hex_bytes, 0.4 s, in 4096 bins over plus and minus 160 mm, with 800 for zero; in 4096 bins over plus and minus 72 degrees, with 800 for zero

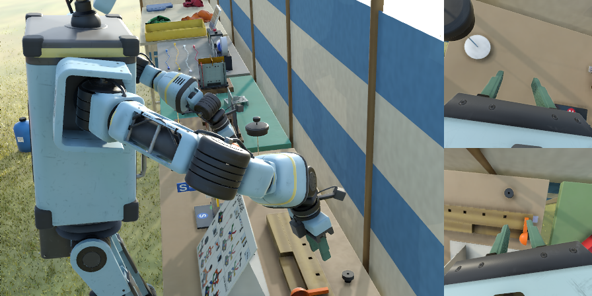R 176 791 1140, 25 96 11, 43 -1 -90, 36. L 7 820 1798, 49 87 4, 12 -2 -99, 60. Base. Camera 1644, -3 41 91, 100 7 0

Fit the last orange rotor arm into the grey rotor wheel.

7959259987907F7981ABF800800800800800800754800800800
